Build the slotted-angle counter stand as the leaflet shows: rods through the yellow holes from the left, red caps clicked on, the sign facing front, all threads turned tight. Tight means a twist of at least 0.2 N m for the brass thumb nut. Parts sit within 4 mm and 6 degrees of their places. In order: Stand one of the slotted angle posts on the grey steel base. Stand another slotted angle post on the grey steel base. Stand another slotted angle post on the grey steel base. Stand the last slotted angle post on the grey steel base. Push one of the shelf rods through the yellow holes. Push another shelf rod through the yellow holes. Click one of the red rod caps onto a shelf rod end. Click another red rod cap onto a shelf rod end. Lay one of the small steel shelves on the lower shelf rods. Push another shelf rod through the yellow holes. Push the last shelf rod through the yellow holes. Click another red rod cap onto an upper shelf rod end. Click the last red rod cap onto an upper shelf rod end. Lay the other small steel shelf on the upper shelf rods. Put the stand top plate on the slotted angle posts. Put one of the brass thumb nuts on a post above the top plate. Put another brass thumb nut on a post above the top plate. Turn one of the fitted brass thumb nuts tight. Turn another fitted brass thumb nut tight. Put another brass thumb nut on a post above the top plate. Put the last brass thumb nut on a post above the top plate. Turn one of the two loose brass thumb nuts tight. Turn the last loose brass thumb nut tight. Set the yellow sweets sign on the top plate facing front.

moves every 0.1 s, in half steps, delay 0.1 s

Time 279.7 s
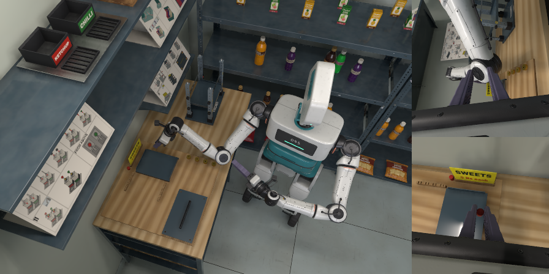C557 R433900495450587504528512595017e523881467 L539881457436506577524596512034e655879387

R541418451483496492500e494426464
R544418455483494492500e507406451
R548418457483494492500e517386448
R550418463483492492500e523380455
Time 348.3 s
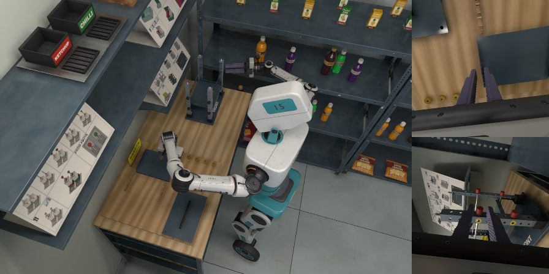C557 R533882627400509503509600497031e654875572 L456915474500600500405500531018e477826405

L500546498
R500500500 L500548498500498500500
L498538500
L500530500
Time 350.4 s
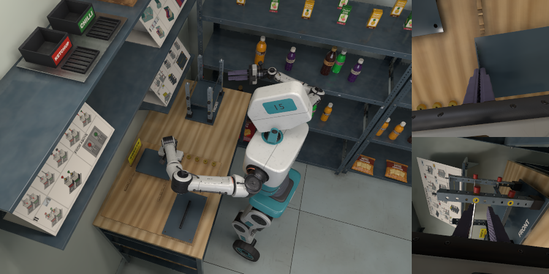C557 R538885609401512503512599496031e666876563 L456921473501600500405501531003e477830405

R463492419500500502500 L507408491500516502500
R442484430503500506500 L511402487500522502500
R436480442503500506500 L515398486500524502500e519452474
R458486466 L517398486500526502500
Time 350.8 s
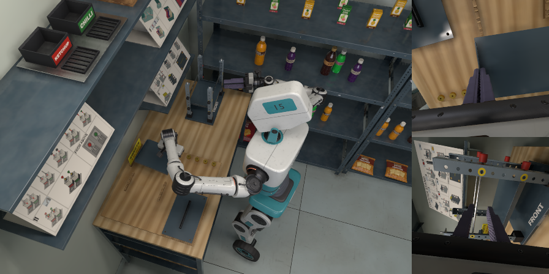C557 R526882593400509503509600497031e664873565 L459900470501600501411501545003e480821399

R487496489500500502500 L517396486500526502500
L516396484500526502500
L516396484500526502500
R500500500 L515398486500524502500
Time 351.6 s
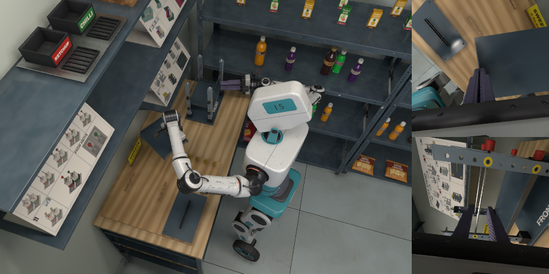C557 R525882591400508503508600497031e663873566 L466854463501600500436501577003e487806394

L515406486502524502500e527458505
L513418491502520502500e533454505
L511432491500516502500e535456506
L507450493500512502500e527470505
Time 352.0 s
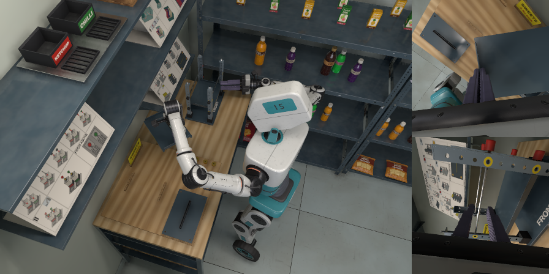C557 R525882591400508503508600497031e663873566 L469836461501600499450501586003e494797396

L504466496502508502500e514484503
L500482498
hold
L500498500
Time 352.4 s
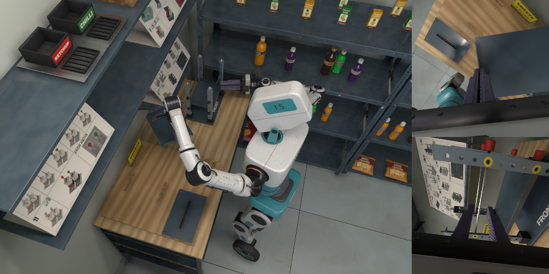C557 R525882591400508503508600497031e663873566 L470831460500600499453501588003e496795397

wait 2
B500500495
B500500485
B500500473
R502500502 L500496504502502502500 B500500462
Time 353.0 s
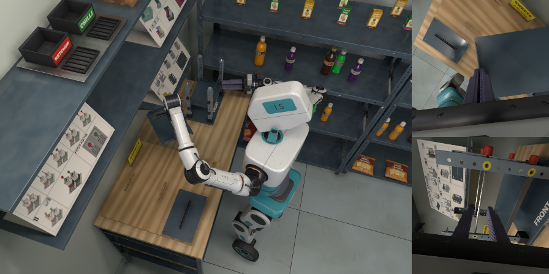C557 R531882594401508508508600497031e668873563 L470831465501600500457500590003e494795401

B500500452
B500500444
R502500500 L502498502 B500500437
R502500500500502500500 B500500431
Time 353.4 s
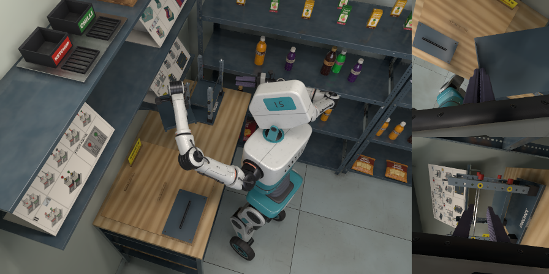C557 R556882603403508524508600496031e686873549 L474831487500600500473500596003e486795419

R502500500 L502498502 B500500427
L500498502 B500500425
B500500425
B500500426
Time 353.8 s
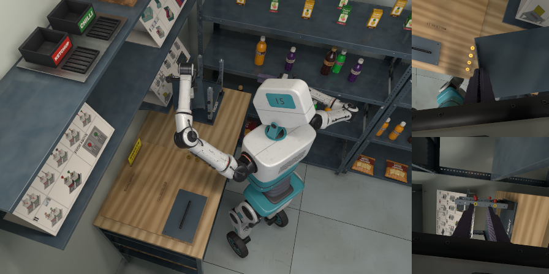C557 R592882608412508547506600494031e706873525 L486831514500600500496500600003e482794446

B500500429
B500500433
B500500440
B500500448
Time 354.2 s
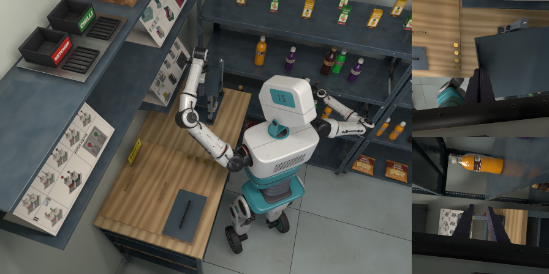C557 R625882605424508564505600493031e719873500 L501831535500600500517500598003e483794469

B500500457
L498498498 B500500467
R498500500 B500500479
B500500490
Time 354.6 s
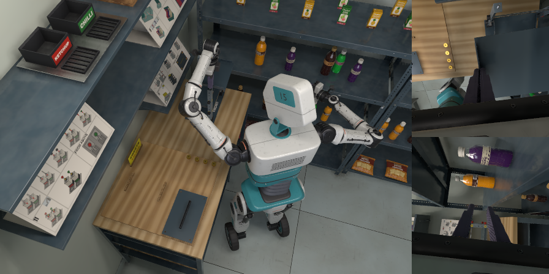C557 R641882601431508572504600492031e723873487 L510831545500600500528500596003e485795481

R496498500500498500500 L498498498
hold
hold
hold
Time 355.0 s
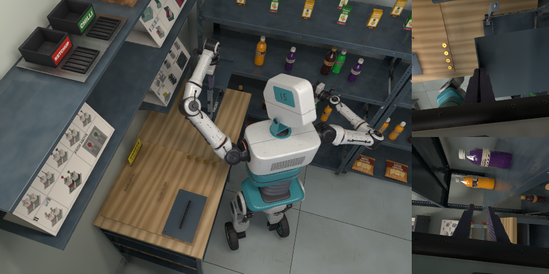C557 R641882601430508571504600492031e723873487 L510831545500600500528500596003e485795481

L490506515
L477516535
L466526556
L457532573504502500500
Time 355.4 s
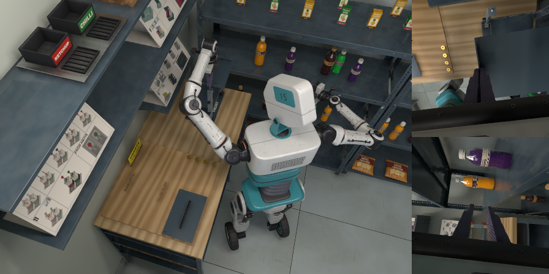C557 R641882601431508571504600492031e723873487 L505835552500600500528500596003e486797486

L452536581
L450538580
L460540563
L476542539504502502500
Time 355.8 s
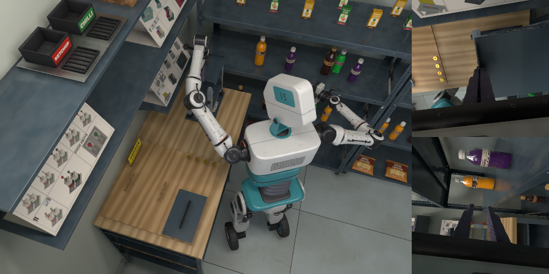C557 R641882601431508572504600492031e723873487 L495844568501600500529500596003e491803498

L490536517
L496526504
L500514502
hold
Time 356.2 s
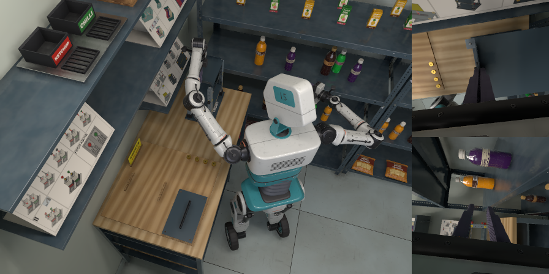C557 R641882601431508571504600492031e723873487 L494851570500600501530499595003e489806498

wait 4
L500496500
hold
hold
hold
L500500504504500500500
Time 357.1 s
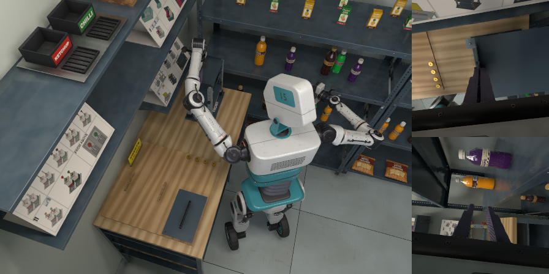C557 R641882601431508571504600492031e723873487 L494850570500600501530499595003e488806498

L501504508508500497500
L501506508510500497500
L499506506510500497500
L500508504
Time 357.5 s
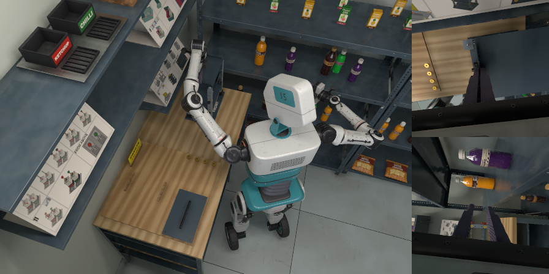C557 R641882601431508571504600492031e723873487 L494852572502600506530494595003e486806496

L500510502
L500510496
L497506492500500500500
L497502494498500500500
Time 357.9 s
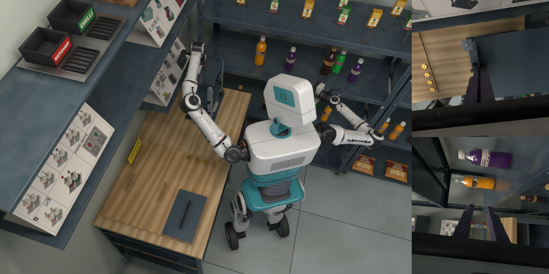C557 R641882601431508571504600492031e723873487 L494854571502600506530494595003e484807495

L500500498496500500500
L502500502496500502500
L502500504496500502500
hold
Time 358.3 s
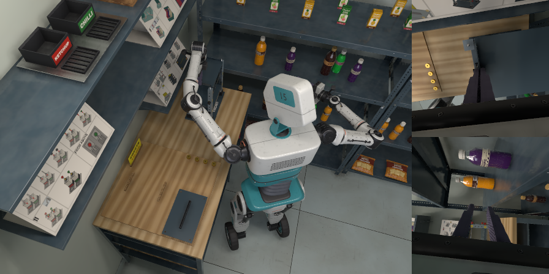C557 R641882601431508571504600492031e723873487 L494855571500600501530499596003e487807498

hold
hold
hold
L500508502
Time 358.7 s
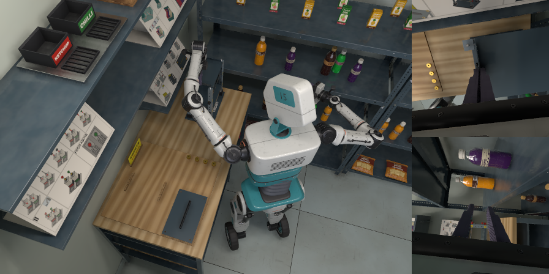C557 R641882601431508571504600492031e723873487 L494855571500600501530499595003e487807498

L500522502
L500538500
L500550498e486510497
L500556500
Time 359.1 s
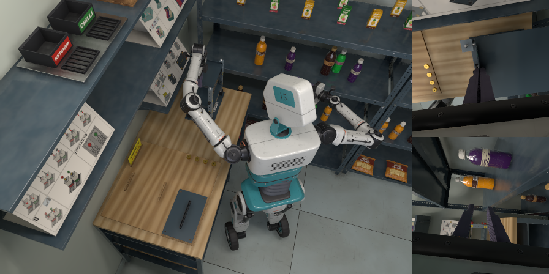C557 R641882601431508571504600492031e723873487 L494863571500600501530499595003e484810497

L500560500
L500554498
L500542498
L500530500
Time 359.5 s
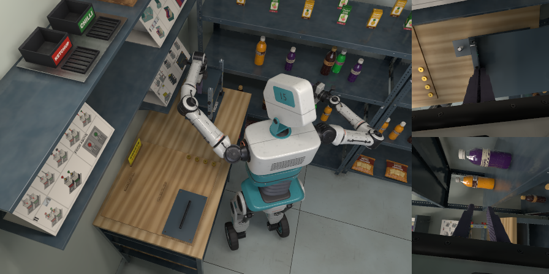C557 R641882601431508571504600492031e723873487 L494876571500600501530499595003e481814496

L502522502
L500516500
L500516500
hold
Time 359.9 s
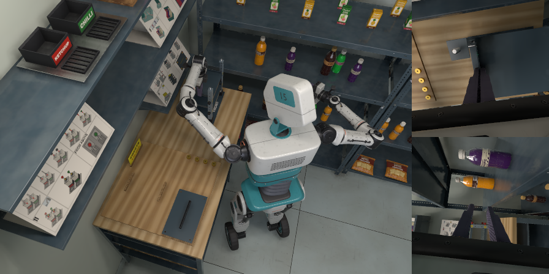C557 R641882601431508571504600492031e723873487 L494880571500600501530499595003e479816496

L500500500
L500498500500500500500
hold
hold
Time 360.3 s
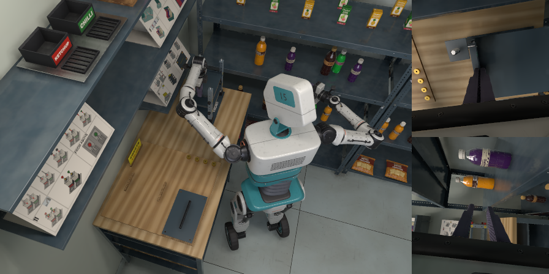C557 R641882601431508571504600492031e723873487 L494881571500600501530499595003e479816497

hold
hold
R500476500 L500500500500500500513
R502450500
